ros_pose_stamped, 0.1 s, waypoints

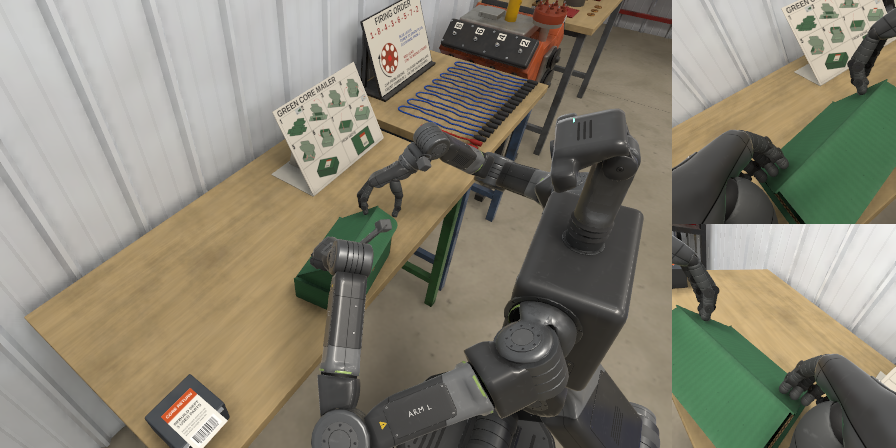R 461 -109 978, -10 30 -95, 92 39 2, 61, tips 15 9 125, 21 84 125, 4 86 125, -13 86 122, -27 88 109. L 453 103 976, -8 -30 -95, -95 32 -2, 62, tips 15 -8 124, 21 -86 125, 4 -85 125, -13 -85 122, -28 -87 109. Base. Camera 118 691 1796, 36 -61 -71, -86 -51 0
right_pose: {position: {x: 0.4615, y: -0.1093, z: 0.9776}, orientation: {x: -0.544, y: -0.824, z: -0.097, w: 0.125}}
right_gripper: {position: 0.0613}
right_thumb: {thumb_x: 0.0148, thumb_y: 0.0087, thumb_z: 0.1245}
right_index: {index_x: 0.0211, index_y: 0.0842, index_z: 0.1248}
right_middle: {middle_x: 0.0042, middle_y: 0.0858, middle_z: 0.1251}
right_ring: {ring_x: -0.0127, ring_y: 0.0859, ring_z: 0.1218}
right_little: {little_x: -0.0272, little_y: 0.0880, little_z: 0.1094}
left_pose: {position: {x: 0.4527, y: 0.1032, z: 0.9761}, orientation: {x: 0.574, y: -0.803, z: 0.100, w: 0.123}}
left_gripper: {position: 0.0620}
left_thumb: {thumb_x: 0.0151, thumb_y: -0.0084, thumb_z: 0.1243}
left_index: {index_x: 0.0211, index_y: -0.0855, index_z: 0.1250}
left_middle: {middle_x: 0.0037, middle_y: -0.0852, middle_z: 0.1251}
left_ring: {ring_x: -0.0127, ring_y: -0.0852, ring_z: 0.1220}
left_little: {little_x: -0.0277, little_y: -0.0875, little_z: 0.1094}
base: {forward: 0.0000, left: 0.0000, turn_left: 0.000}

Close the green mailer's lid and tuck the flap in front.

right_pose: {position: {x: 0.4602, y: -0.0723, z: 0.9790}, orientation: {x: -0.540, y: -0.827, z: -0.096, w: 0.127}}
right_gripper: {position: 0.0599}
right_thumb: {thumb_x: 0.0146, thumb_y: 0.0087, thumb_z: 0.1245}
right_index: {index_x: 0.0211, index_y: 0.0833, index_z: 0.1258}
right_middle: {middle_x: 0.0043, middle_y: 0.0850, middle_z: 0.1251}
right_ring: {ring_x: -0.0127, ring_y: 0.0861, ring_z: 0.1218}
right_little: {little_x: -0.0271, little_y: 0.0880, little_z: 0.1094}
left_pose: {position: {x: 0.4543, y: 0.0671, z: 0.9776}, orientation: {x: 0.571, y: -0.805, z: 0.096, w: 0.126}}
left_gripper: {position: 0.0623}
left_thumb: {thumb_x: 0.0152, thumb_y: -0.0083, thumb_z: 0.1243}
left_index: {index_x: 0.0211, index_y: -0.0852, index_z: 0.1250}
left_middle: {middle_x: 0.0037, middle_y: -0.0855, middle_z: 0.1251}
left_ring: {ring_x: -0.0127, ring_y: -0.0854, ring_z: 0.1220}
left_little: {little_x: -0.0276, little_y: -0.0874, little_z: 0.1094}
base: {forward: 0.0000, left: -0.0008, turn_left: 0.001}
